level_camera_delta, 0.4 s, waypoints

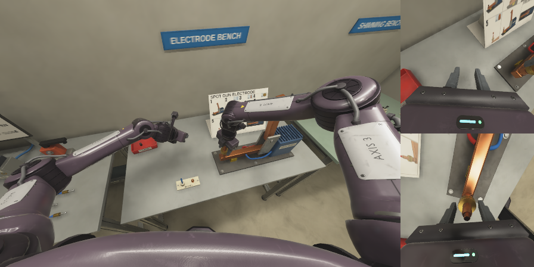R 134 620 402, 1 100 1, 58 0 -81, 52. L -94 570 467, 29 77 57, 89 0 -45, 36. Base. Head 2 50. Camera 764, 0 77 64, 100 0 0

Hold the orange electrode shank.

R501484500500535500500 L500500500 B500500500
